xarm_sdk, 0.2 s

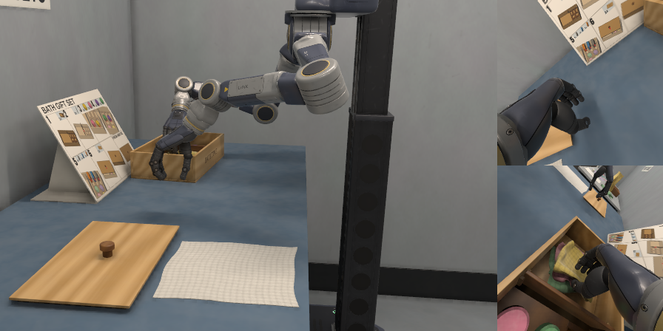R 489 -120 65, 0 6 -100, 1 100 6, 22, tips 15 28 124, 21 65 126, 4 65 125, -12 66 121, -27 68 110. L 416 313 109, 0 0 -100, -100 -1 0, 35, tips 15 -22 125, 21 -72 125, 4 -72 125, -13 -73 122, -27 -75 109. Base. Camera 121 1579 475, 8 -96 -26, -100 -8 2
right.set_servo_cartesian([489.0, -119.8, 65.4, 176.6, 0.2, 179.6])
right.set_gripper_position(197)
right.move_thumb(14.9, 27.9, 123.9)
right.move_index(21.2, 65.2, 125.5)
right.move_middle(3.9, 65.1, 125.0)
right.move_ring(-12.4, 66.0, 121.4)
right.move_little(-27.1, 67.8, 109.5)
left.set_servo_cartesian([416.2, 312.7, 108.5, -179.9, 0.0, -89.4])
left.set_gripper_position(314)
left.move_thumb(14.6, -21.7, 124.6)
left.move_index(21.1, -72.1, 125.4)
left.move_middle(3.6, -72.2, 125.3)
left.move_ring(-12.7, -73.3, 121.6)
left.move_little(-27.2, -74.5, 109.2)
base.move(0.0, 0.0, 0.0)

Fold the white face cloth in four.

right.set_servo_cartesian([489.1, -120.1, 77.4, 177.2, -0.1, 178.1])
right.set_gripper_position(229)
right.move_thumb(14.9, 25.9, 123.9)
right.move_index(21.3, 67.1, 125.5)
right.move_middle(3.9, 67.1, 125.0)
right.move_ring(-12.4, 68.0, 121.4)
right.move_little(-27.1, 69.8, 109.5)
left.set_servo_cartesian([416.2, 312.8, 108.5, -179.9, 0.0, -89.4])
left.move_thumb(14.7, -21.4, 124.6)
left.move_index(21.0, -71.9, 125.3)
left.move_middle(3.6, -72.2, 125.2)
left.move_ring(-12.7, -73.4, 121.5)
left.move_little(-27.3, -74.7, 109.2)
base.move(-0.1, -0.1, 0.0)
